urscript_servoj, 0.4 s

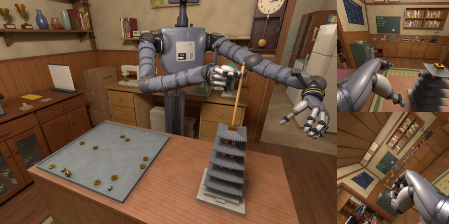R joints 56 12 -55 84 -37 -67 159, 749 -60 470, 92 40 5, 39 -91 11, 0, tips 18 36 107, 19 54 108, 7 45 64, -10 43 56, -22 41 52. L joints 71 12 -30 17 97 -55 -34, 787 145 293, 3 -70 -71, -93 24 -28, 96, tips 15 12 123, 21 -106 124, 4 -106 125, -13 -107 122, -28 -104 102. Torso joints 805. Base. Camera 1151 -387 580, -88 23 -42, 26 97 -1
servoj([0.9689, 0.2123, -0.9630, 1.4630, -0.6495, -1.1746, 2.7836]) # right
rq_move(255) # right
set_thumb([0.018, 0.036, 0.107]) # right
set_index([0.019, 0.054, 0.108]) # right
set_middle([0.007, 0.045, 0.064]) # right
set_ring([-0.010, 0.043, 0.056]) # right
set_little([-0.022, 0.041, 0.052]) # right
servoj([1.2390, 0.2156, -0.5292, 0.2884, 1.6909, -0.9643, -0.5926]) # left
rq_move(0) # left
set_thumb([0.015, 0.012, 0.123]) # left
set_index([0.021, -0.106, 0.124]) # left
set_middle([0.004, -0.106, 0.125]) # left
set_ring([-0.013, -0.107, 0.122]) # left
set_little([-0.028, -0.104, 0.102]) # left
set_torso([0.805])
set_base([0.000, 0.000, 0.0000])

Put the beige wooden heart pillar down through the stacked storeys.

servoj([0.8854, 0.2047, -0.9955, 1.3887, -0.7672, -1.1280, 2.9139]) # right
set_thumb([0.019, 0.041, 0.104]) # right
set_index([0.020, 0.050, 0.105]) # right
set_little([-0.021, 0.041, 0.052]) # right
servoj([1.2383, 0.2159, -0.5291, 0.2902, 1.6911, -0.9644, -0.5921]) # left
set_base([0.000, 0.000, 0.0002])
